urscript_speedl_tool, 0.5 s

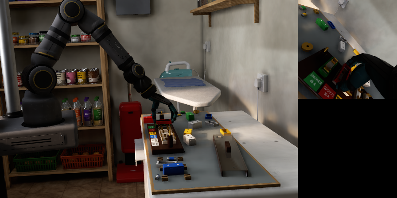R 42 333 1317, -1 100 0, 100 1 6, 52, tips 13 8 105, 20 73 105, 6 72 105. Base. Camera 399, -1 18 98, 100 4 0

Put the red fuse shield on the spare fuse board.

speedl(in_tool([0.000, -0.001, 0.022, 0.00, 0.00, 0.00]), a=5)
rq_move(138)
set_thumb([0.000, 0.000, 0.000])
set_index([0.000, 0.000, 0.000])
set_middle([0.000, 0.000, 0.000])
set_base([0.000, 0.000, 0.000])
